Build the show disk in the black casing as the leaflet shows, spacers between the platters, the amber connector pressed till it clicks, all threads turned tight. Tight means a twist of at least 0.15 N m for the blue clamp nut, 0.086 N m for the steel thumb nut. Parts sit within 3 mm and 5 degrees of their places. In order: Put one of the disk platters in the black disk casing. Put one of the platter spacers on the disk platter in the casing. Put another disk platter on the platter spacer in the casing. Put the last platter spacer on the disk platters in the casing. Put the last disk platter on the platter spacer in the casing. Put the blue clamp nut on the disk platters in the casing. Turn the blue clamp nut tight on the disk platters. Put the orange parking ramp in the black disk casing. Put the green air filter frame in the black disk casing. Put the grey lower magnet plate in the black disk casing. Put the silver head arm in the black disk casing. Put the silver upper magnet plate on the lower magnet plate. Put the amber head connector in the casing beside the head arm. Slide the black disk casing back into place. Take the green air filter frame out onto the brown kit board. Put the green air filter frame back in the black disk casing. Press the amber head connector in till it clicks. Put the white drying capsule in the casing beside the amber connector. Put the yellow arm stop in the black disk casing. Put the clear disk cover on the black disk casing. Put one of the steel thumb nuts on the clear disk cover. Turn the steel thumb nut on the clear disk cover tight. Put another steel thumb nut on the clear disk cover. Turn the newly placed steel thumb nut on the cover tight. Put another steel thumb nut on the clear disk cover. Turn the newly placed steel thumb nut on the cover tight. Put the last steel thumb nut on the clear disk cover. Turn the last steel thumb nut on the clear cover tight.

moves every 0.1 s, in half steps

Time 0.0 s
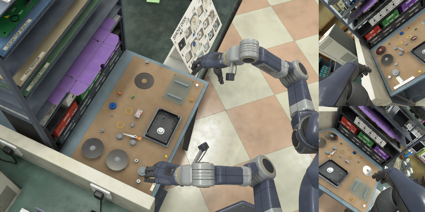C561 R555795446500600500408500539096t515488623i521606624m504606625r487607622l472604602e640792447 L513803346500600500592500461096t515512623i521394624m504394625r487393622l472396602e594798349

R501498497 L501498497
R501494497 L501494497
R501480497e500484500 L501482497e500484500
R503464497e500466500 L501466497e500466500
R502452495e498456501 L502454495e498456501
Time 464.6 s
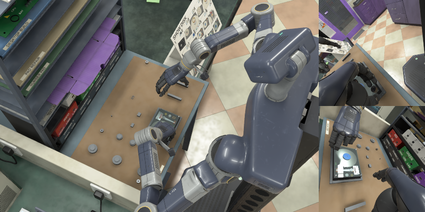C561 R525840458500600500409500458096t515482620i521610622m504612622r488613619l473606601e615778509 L516853402500600499444500417022t514472624i524434626m506435625r490460565l478460559e502793306

L504498498500428500500
L504498498500432500500
L502500499501434502500
L502500499501436502500
L502498499500438500500
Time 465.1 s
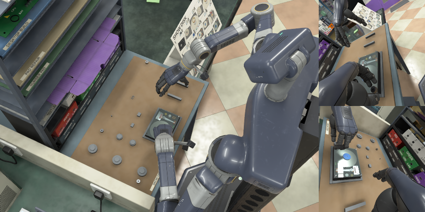C561 R525840458500600500409500458096t515482620i521610622m504612622r488613619l473606601e615778509 L517853402500600500505500400022t514472624i524434626m506435625r490460566l478460559e517802298

L499500498498440501500t501496500i500505500m500504500
L499500498498438501500t501495500i500506500m500505500
L500498500498440501500i500506500m500505500
L500498500499454503500t500496500i500506500m500505500e553542528
L501500497499470503500t500496500i500506500m500505500
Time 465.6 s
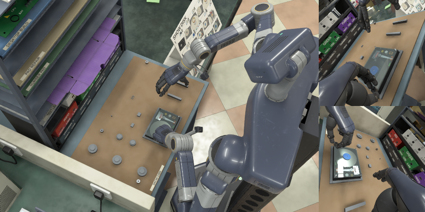C561 R525840458500600500409500458096t515482620i521610622m504612622r488613619l473606601e615778509 L517853402500600500556500417012t515467624i524441626m506440625r490460566l478460559e535818303

L501500497500484500500t500501500i500506500m500505500
L501500497500492500500t500499500i500505500m500501500
L501502497500500500500t500494498i499503498m500502498
L501502497498508501500t501488496i498504497m500504497r500500497l501500498
L501500497498524501500t501488496i498504497m500505497
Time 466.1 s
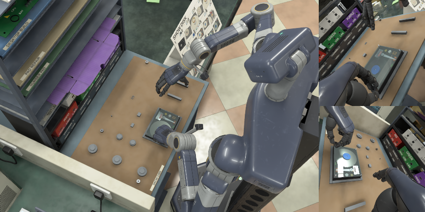C561 R525840459500600500409500458096t515482620i521610622m504612622r488613619l473606601e615778509 L516853402500600500561500421007t515466624i524445626m506443625r490460566l478460559e537819304

L501500497500540500500t501491498m500504499r500500497l501500497
L501500497500552500500r500500497
L501500497500560500500t500490497i499506498m500505498l500500498
L501500497502562499500t499489496r500500497l500500498e426440483
L501500497502560499500i499507498m499506497r500500497l500499498
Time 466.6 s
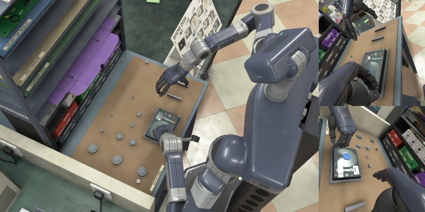C561 R525840458500600500409500458096t515482620i521610622m504612622r488613619l473606601e615778509 L517853402500600499521499402006t516465624i524445625m506443625r490460561l479460555e521806299

L501500497502562499500t499489496l500499498
L502500499500564500500r500499497l500499498
L500500500500566500500i498505498l500499498e436444528
L500498500499570498500
L500498500501574497500
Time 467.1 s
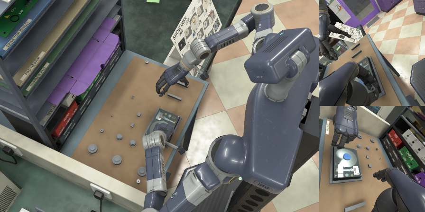C561 R525840458500600500409500458096t515482620i521610622m504612622r488613619l473606601e615778509 L517853402500600499456499410005t516465624i524446625m505443625r490459557l478459552e502790304

L502498499502580499500r500499499l500499499
L502498499502588499500
L502498499500596500500
L503498501500602500500t498489497r499498499e457484602
L503498501499604498500
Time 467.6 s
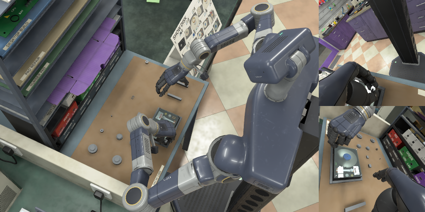C561 R525840458500600500409500458096t515482620i521610622m504612622r488613619l473606601e615778509 L516853402499600500406500465005t516465624i523446625m505443625r490458556l478458551e491787324

L503498501499604498500e472476610
L504498498500604500500
L503498497498604501500e490472606
L503498497498598501500
L503498497498562501500
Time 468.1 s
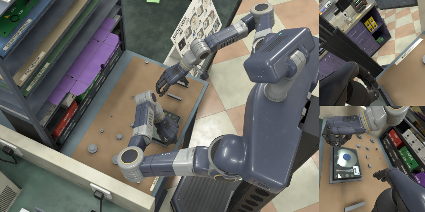C561 R525840459500600500409500458096t515482620i521610622m504612622r488613619l473606601e615778509 L516853402500600500424500565005t516465624i523446625m505443625r490457556l478458551e487781351

hold
L501498497
L501498497500500500500t497491497i500503499m501505498
Lt497493497i500502499m501504498
Lt497495498m500503498
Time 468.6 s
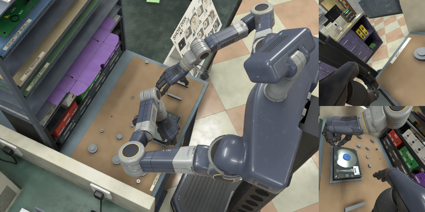C561 R525840458500600500409500458096t515482620i521610622m504612622r488613619l473606601e615778509 L516853402500600500430500572006t515465624i524446625m506442625r490457556l478458551e487781354

L502498499500498500500t500498499i499500500m499502499
L504498500500492500500t501500500i499499500m499500500
L504498500500480500500t501502500i499498500m500498500
L504500500500466500500t500503500i500497500m500497500e498504477
L503500501501436502500t500504500i500497500m500496500
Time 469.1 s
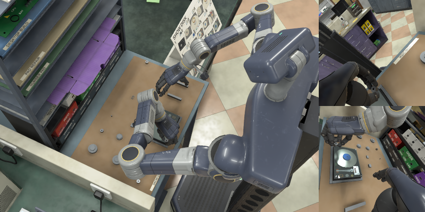C561 R525840458500600500409500458096t515482620i521610622m504612622r488613619l473606601e615778509 L517853403500600499420501560011t516467624i523443625m506440625r490457556l478458551e487782351

L502500499501410502500t500506500i500491500m500495500r500502504l501502503e503520417
L501500497502400499500t500503500i500491499l501503504
L500498496502398499500i500493500r500502507l500502503e519522394
L502498495500398500500t499500500i500499500m501499500r500500504l501502503
L503500497500398500500r500500502l501502503e537518399
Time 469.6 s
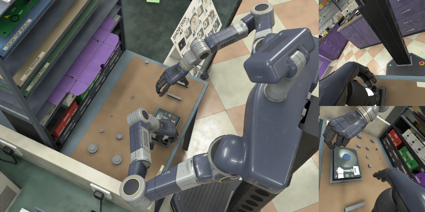C561 R525840458500600500409500458096t515482620i521610622m504612622r488613619l473606601e615778509 L517853403500600500404500473023t516472624i524433625m506435625r490459562l478461555e491787324

L502500499501404502500r500500502
L502498499500410500500r500500502l500500502
L502500499500416500500r500500502e535504438
L502500499500422500500r500500502
L503500497500428500500l500499501
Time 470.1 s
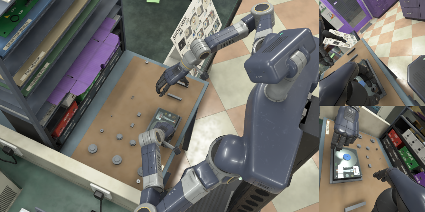C561 R525840458500600500409500458096t515482620i521610622m504612622r488613619l473606601e615778509 L517853403500600500456500410022t515472624i523435625m507435625r490459565l478462558e502790305

L504500498500432500500
L502498499501436502500r500501501
L502498499501438502500l501500501e573570486
L502500499500438500500
L500500500498438501500t500496500i500503500m500504500
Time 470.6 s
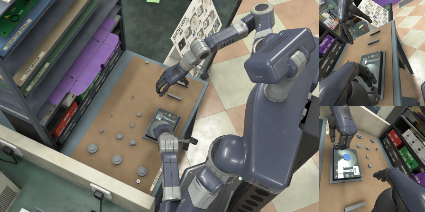C561 R525840458500600500409500458096t515482620i521610622m504612622r488613619l473606601e615778509 L517853403501600500516500401022t515472624i523435625m507435625r490460566l479461560e519805299

L500500500498438501500i500504500m500505500
L500500500499440503500t500496500i500504500m500505500
L499498498499454503500t500496500i500504500m500505500
L501498497500470500500i500504500m500505500
L501500497500482500500t500501500i500504500m500505500
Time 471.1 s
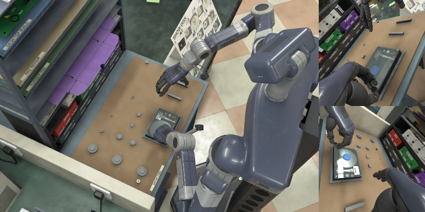C561 R525840458500600500409500458096t515482620i521610622m504612622r488613619l473606601e615778509 L517853403500600501560500420011t515468624i523440625m507442625r490460566l479461560e534818304

L501500497498492501500i500505500m500501500
L502500499498500501500i500505500
L502500499500510500500i500505500
L501500497500526500500t501496499i500501499m500503499
L503502497500540500500t501491498i499502498m499505498r500499498l500500498
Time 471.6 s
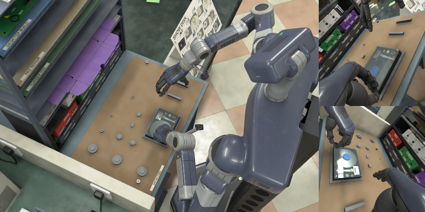C561 R525840459500600500409500458096t515482620i521610622m504612622r488613619l473606601e615778509 L517853403500600500555500416009t515469624i524445626m507443626r490460566l479461560e532817303

L503502497500552500500t501489497i499503498m499506497r500500497e449456475
L501500497500558500500i499504498r500500497l501500497
L501500497500560500500t500490497i499505498m500506497r500500497l501499497
L501500497502560499500i499506498m500506498r500500497
L501498497502562499500r500500497l500500498
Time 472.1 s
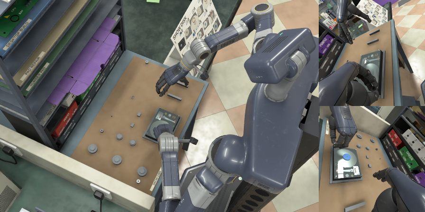C561 R525840458500600500409500458096t515482620i521610622m504612622r488613619l473606601e615778509 L517853403500600500504500400006t516465624i524445625m506445625r490460562l479460556e514800299

L501498497500564500500t499490497r500500497l500500498e425426519
L501500497500566500500l500500498
L502500499501568497500t498490497r500499497l500499498
L502498499501572497500
L502498499500580500500
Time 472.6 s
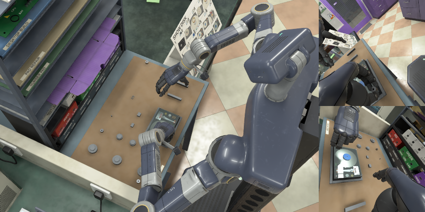C561 R525840458500600500409500458096t515482620i521610622m504612622r488613619l473606601e615778509 L517853403500600500450500414005t516466624i524445625m506445625r490459558l479460553e498786308

L502500499500588500500r500499498l500499498
L502498499499594498500
L502498499499600498500e464490598
L504500498500604500500i499504498r500498499
L504498498500606500500e476478610
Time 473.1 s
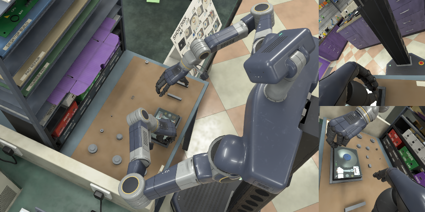C561 R525840458500600500409500458096t515482620i521610622m504612622r488613619l473606601e615778509 L517853403500600500400500493005t516466624i524446625m506445625r490458556l478459551e489785331

L504498498500604500500
L502498499498604501500e494476606
L504498498498598501500
L504498498498562501500
Lt497490497
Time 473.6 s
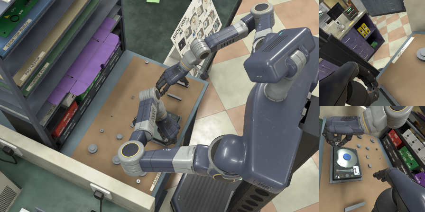C561 R525840459500600500409500458096t515482620i521610622m504612622r488613619l473606601e615778509 L517853403501600500429500571005t516465624i524444625m506445625r490457556l478459551e487779354

L501500497
hold
Lt498493498i499505499m500504498
L502500499500498500500t499498499i500502499m500502499
L502500499500492500500t500501500i500499500m500499500e498498496
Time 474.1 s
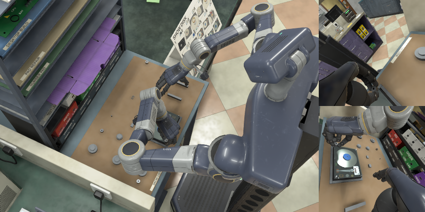C561 R525840458500600500409500458096t515482620i521610622m504612622r488613619l473606601e615778509 L517853403500600500430500572006t516465624i524444625m506445625r490457556l478459551e487779355

L501500497501480502500t500502500i500498500m500498500e497498488
L501498497501464502500t500503500i500497500m500497500
L501500497500438500500t500504500i500496500m500496500
L502500495500412500500t500504500i500493500m500492500r500502504l500500503e503520420
L502500495500402500500i499494500l500501503
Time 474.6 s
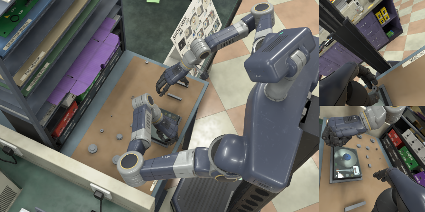C561 R525840459500600500409500458096t515482620i521610622m504612622r488613619l473606601e615778509 L517853403500600500405500531016t515470624i525438625m506439625r490457556l478459551e487782342

L500500496500400500500i499496500r500502507l501502506e517520398
L501500497500400500500i499499500r500500504l500501503
L503500497500402500500r500500502e532516402
L501500497501406502500r500500502l500500502
L502498499501410502500e535502422
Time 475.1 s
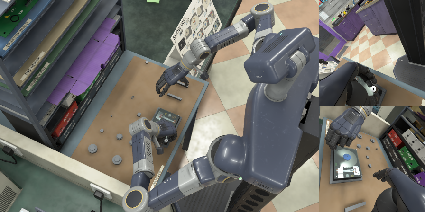C561 R525840458500600500409500458096t515482620i521610622m504612622r488613619l473606601e615778509 L517853403500600500419500442022t515471624i524435625m506435626r490459563l478460556e494787315

L502498499500418500500
L501500497500424500500r500500502l500500502
L502500499500430500500
L504498498500434500500
L504500498500436500500r500501501l501500501
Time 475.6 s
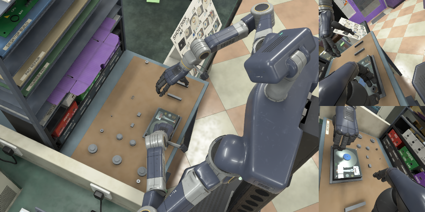C561 R525840458500600500409500458096t515482620i521610622m504612622r488613619l473606601e615778509 L517853403500600499470499404022t515471624i524435625m506435626r490459565l478460559e503789302

L502500499501438502500
L502500499501440502500
L500498500500440500500
L500498500498440501500
L500500500498438501500
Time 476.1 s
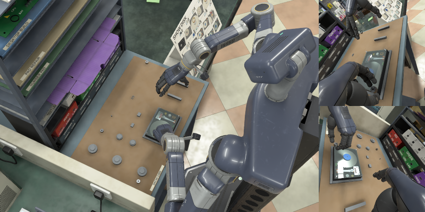C561 R525840458500600500409500458096t515482620i521610622m504612622r488613619l473606601e615778509 L517853403501600500534500406022t515471624i524435625m506435626r490460566l479460560e522808300

L499500498499436503500
L501500497499434503500t500497500i500504500m500505499
L502500499498434501500m500505499
L502500499498438501500t499497500i500505500m500505500
L501500497498454501500t499497500i500505500m500504500
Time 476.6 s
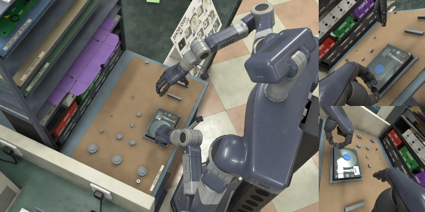C561 R525840458500600500409500458096t515482620i521610622m504612622r488613619l473606601e615778509 L517853403501600501579500438015t516469624i524438625m506439625r490460566l479460560e539823311

L501502497498472501500i500505500m500504500e502514528
L503502497498484501500t500497500i500505500m500505500
L501500497498492501500t500502500i500505500m500499500
L501500497500500500500i500505500m500499500
L503500497500510500500t501496499i499501499m500503499r500500499l500500499
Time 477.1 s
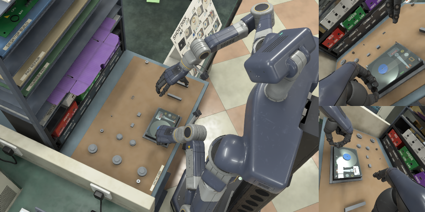C561 R525840458500600500409500458096t515482620i521610622m504612622r488613619l473606601e615778509 L517853403500600500589500455010t515468624i524445626m506441625r490460566l479460560e539825315

L503500497500526500500t501491498i499503498m500506498r500500497l500500497
L501500497500540500500t501489498i499504498
L501500497500556500500t501490497i499505498m499506497r500500497
L502500499500566500500t500493498i499503498m499504498r500500497l501500498
L502500499502566499500t499493498i499504499l501499498
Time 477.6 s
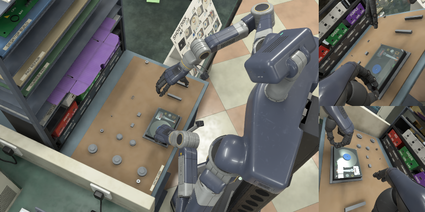C561 R525840458500600500409500458096t515482620i521610622m504612622r488613619l473606601e615778509 L517853403500600499563500422006t516465624i524445625m506444625r491460562l479460557e529816305

L501500497502564499500t499492497i499504498r500500497l501500498e447442463
L501500497502562499500t499490497i499505498m500504498r499500497l500500498
L502500499500560500500l500500498e432430487
L502500499500558500500t499490497m500505498r500499497l500500498
L502500499501558497500r500499498l500499498
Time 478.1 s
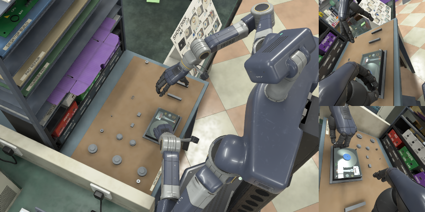C561 R525840458500600500409500458096t515482620i521610622m504612622r488613619l473606601e615778509 L517853403499600499515499401005t516465624i524445625m506444624r490460559l479460554e511797299

L502500499501560497500
L502500499500562500500e434420533
L499500498500564500500r500499499l500499499
L500500500500566500500
L502498499502572499500
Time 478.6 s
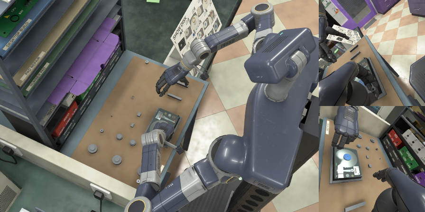C561 R525840458500600500409500458096t515482620i521610622m504612622r488613619l473606601e615778509 L516853403499600499452499412005t516465624i524445625m506444624r490459557l478458551e494778308

L504498498501580497500t498489497m500504499r499498499
L504500498499588498500
L506500499499594498500
L506498499499598498500e472498597
L506498499499600498500
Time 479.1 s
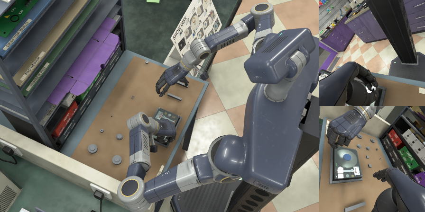C561 R525840458500600500409500458096t515482620i521610622m504612622r488613619l473606601e615778509 L516853403500600501403500477005t516465624i524445625m506444625r490457556l478458551e488780327

L504500500497602499500e483488607
L506500499497602499500e490482608
L505498497498602501500
L505498497500594500500t497490496m500504498e503472591
L505500497497558499500
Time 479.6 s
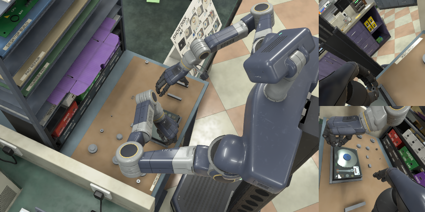C561 R525840458500600500409500458096t515482620i521610622m504612622r488613619l473606601e615778509 L516853403500600501419499559005t516465624i524445625m506444625r490457556l478458551e486775354

L505498497498522501500
hold
hold
hold
Le504522494
